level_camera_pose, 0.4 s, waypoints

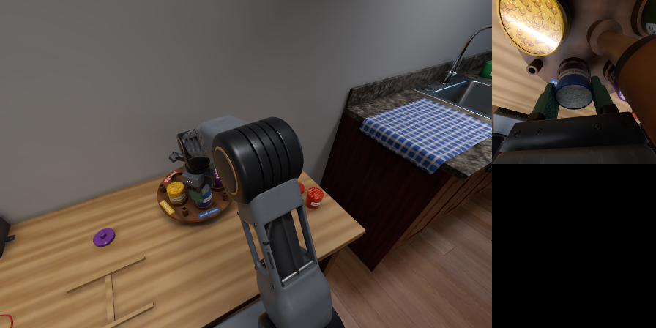R -140 546 490, 0 100 0, 37 1 93, 54. Base. Camera 660, 0 66 75, 100 0 0
R465637373500600500537501593054 B500500500

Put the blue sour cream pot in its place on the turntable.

R465639372500600500537500593045 B501500500
